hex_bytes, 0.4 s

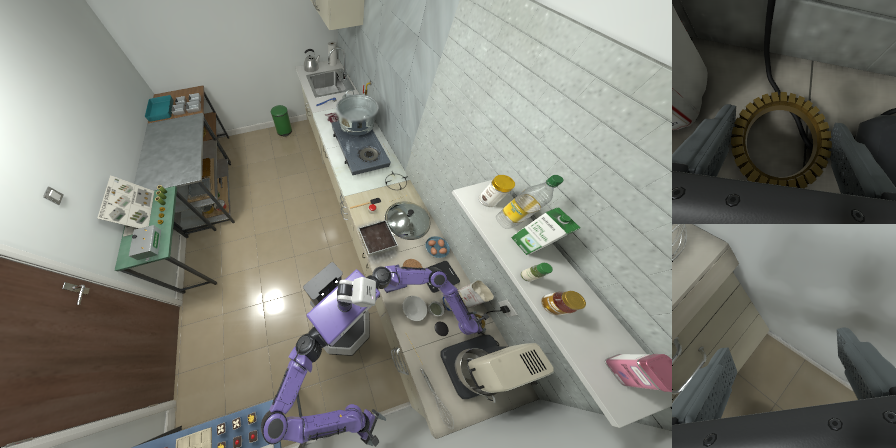R 149 1418 -319, 58 74 -34, -51 0 -86, 94. L 816 1514 165, 68 71 19, 27 0 -96, 86. Base. Camera 1553, -3 87 50, 100 4 0

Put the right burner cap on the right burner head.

8F04B780AAB68374F600089F7C73C67777F888F2A2800800800
